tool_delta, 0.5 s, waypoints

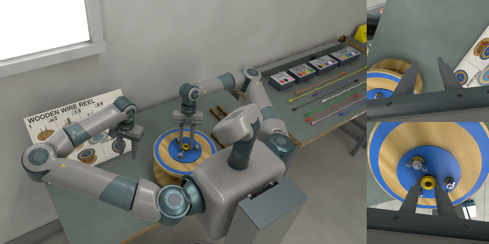R 97 1088 968, 2 93 -36, 100 0 5, 34. L -153 1046 872, 0 100 0, -95 0 31, 48. Base. Camera 2115, 5 69 72, 100 -8 0

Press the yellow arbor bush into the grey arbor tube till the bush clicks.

R505499508501500500488 B500500500
